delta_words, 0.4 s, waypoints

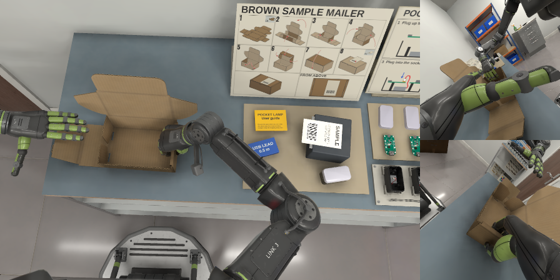R -103 977 278, 5 100 1, -100 5 7, 3, tips 16 42 121, 22 60 125, 4 61 124, -12 61 121, -28 80 109. L -414 893 285, 44 90 -4, -90 44 0, 96, tips 122 0 35, 26 -143 98, 5 -153 102, -17 -144 97, -37 -123 86. Base. Camera 1014, 0 95 31, 100 0 0

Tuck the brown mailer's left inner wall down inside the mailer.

R right 2 down 12 near 1 tipright 1 close 3t503524487i498481493m500492496r500497499l500500500 L left 80 up 33 away 15 tipaway 1 cw 2 tipleft 4t500502499i501498496m500500500r500499500l500499499 B500500500
